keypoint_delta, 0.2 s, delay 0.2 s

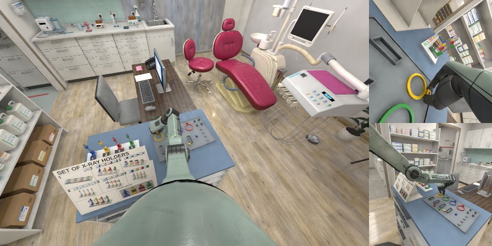R -217 845 606, -13 94 32, -94 -2 -34, 4, tips 19 40 149, 21 72 151, 8 53 90, -14 48 79. Base. Camera 871, 0 77 64, 100 0 0

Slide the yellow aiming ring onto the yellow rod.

R499481498496500499504500502t501505498i501495498m500500495r500500496 B500500500
